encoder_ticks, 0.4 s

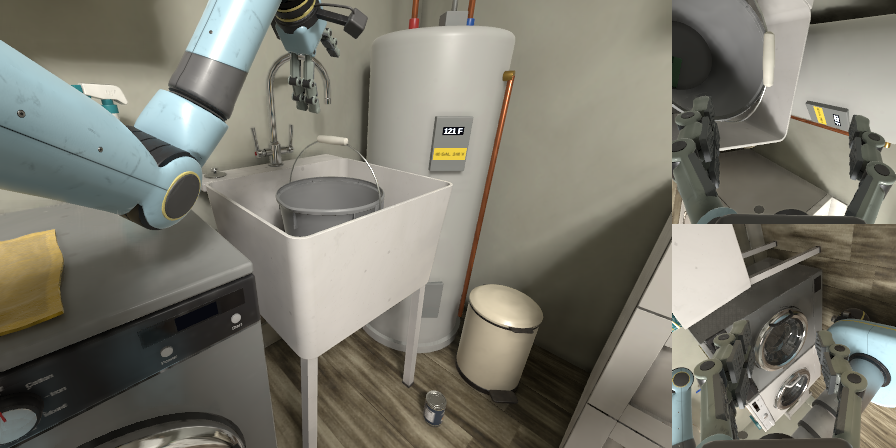R joints 41 12 66 62 -104 20, 569 -170 717, -6 77 -63, -25 -63 -74, 56. L joints 53 31 104 16 -100 96, 642 458 1015, 72 27 -64, 66 2 75, 104. Torso joints 293. Head 37 24. Camera 154 56 1000, 73 55 -41, 60 -80 0
2520,2187,2800,2754,866,2275,56,2648,2405,3227,2230,908,3140,104,293,2471,2323

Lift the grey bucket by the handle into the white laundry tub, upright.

2519,2187,2801,2754,866,2276,56,2661,2409,3246,2237,874,3143,104,293,2471,2323
